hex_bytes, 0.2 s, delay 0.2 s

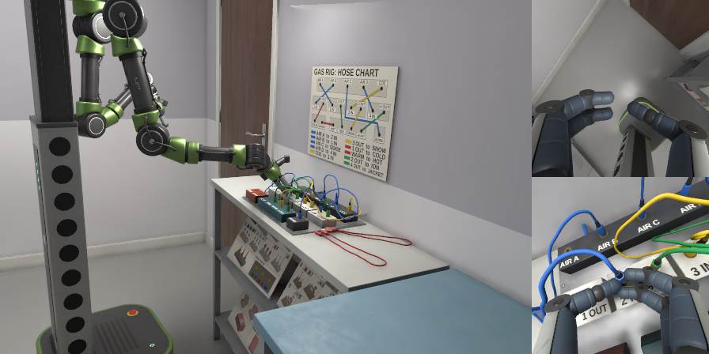R 109 429 1519, 66 72 20, 14 15 -98, 0, tips 0 -7 128, 12 13 132, -12 3 129. L -513 276 1957, -9 94 33, 87 24 -43, 16, tips 0 17 130, 12 -16 131, -12 -16 130. Base. Camera 1334, 1 24 97, 100 -3 0

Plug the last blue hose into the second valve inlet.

800800800800800800FFF8008067F08008008008007F3801800800800800800800DF3800800800800800800800800800800800800
